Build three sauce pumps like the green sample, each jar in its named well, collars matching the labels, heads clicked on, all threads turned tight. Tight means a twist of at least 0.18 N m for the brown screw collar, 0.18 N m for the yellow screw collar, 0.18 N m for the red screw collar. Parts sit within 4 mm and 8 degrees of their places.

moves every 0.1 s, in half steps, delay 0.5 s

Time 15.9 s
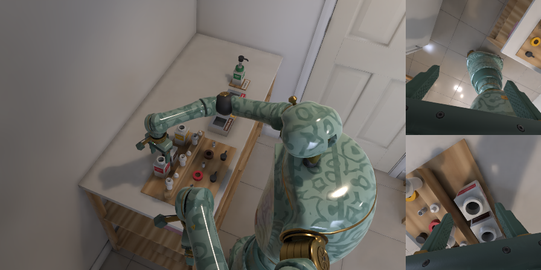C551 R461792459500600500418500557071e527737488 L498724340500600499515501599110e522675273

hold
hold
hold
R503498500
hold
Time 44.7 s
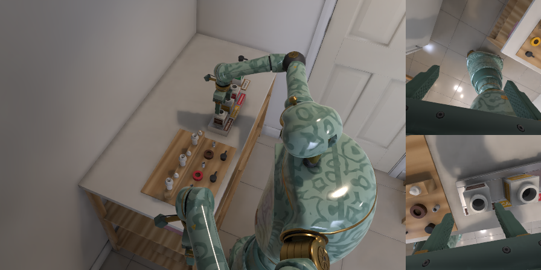C551 R526785528500600500538500593070e595710522 L498724340500600499515501599110e522675273

R438506419e422532485
R441510424
R457520441
R475526464
R489524484
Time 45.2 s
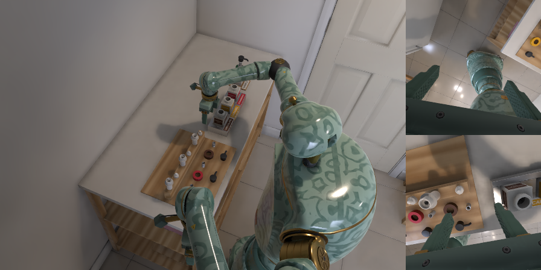C551 R510782508500600500538500593070e580721521 L498724340500600499515501599110e522675273

hold
hold
hold
R503516500500500500469
R504530498
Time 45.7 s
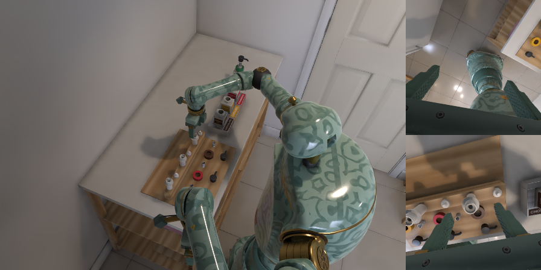C551 R497786491500600500538500593070e564728517 L497724340500600499515501599110e522675273

R504534498
R503526500
hold
R500504500
hold
